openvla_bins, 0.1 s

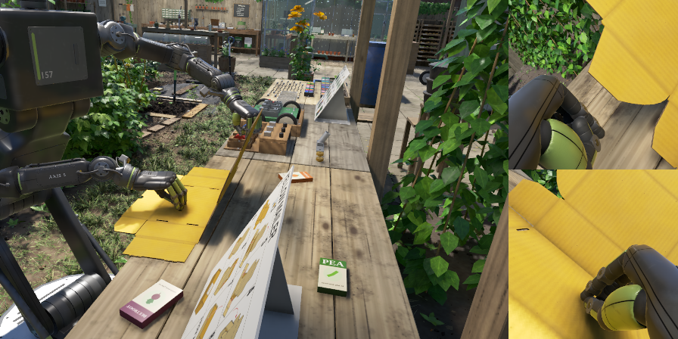R -208 95 1086, 49 79 36, 86 -49 -11, 0, tips 14 49 122, 21 55 126, 4 49 124, -12 47 122, -28 49 110. L -22 -95 1259, 10 99 11, -72 0 69, 0, tips 21 -44 80, 17 -47 124, 6 -44 74, -10 -40 66, -23 -39 60. Base. Camera 514, 5 -93 -37

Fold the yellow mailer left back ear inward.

128 128 128 128 128 128 0 128 128 128 128 128 128 128 128 128 128 128 128 128 128 128 124 140 131 119 128 120 1 128 128 128 128 128 128 128 128 128 128 128 128 128 128 128 128 128 128
